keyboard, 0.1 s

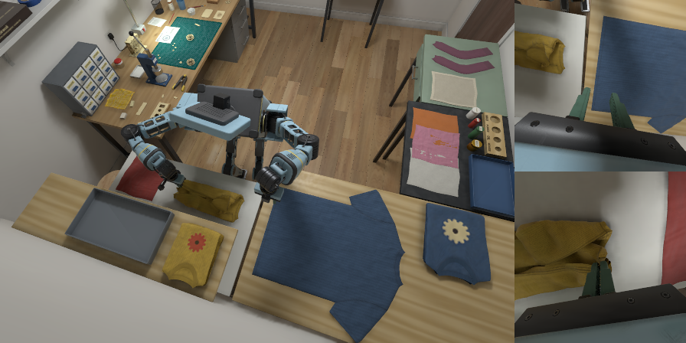R -540 1317 598, -2 100 1, -94 -2 33, 4. L -20 1053 397, 0 100 0, 92 0 -38, 36. Base. Camera 1382, -6 89 45, 100 7 0

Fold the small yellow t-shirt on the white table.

R> a5 f8 w2 z2
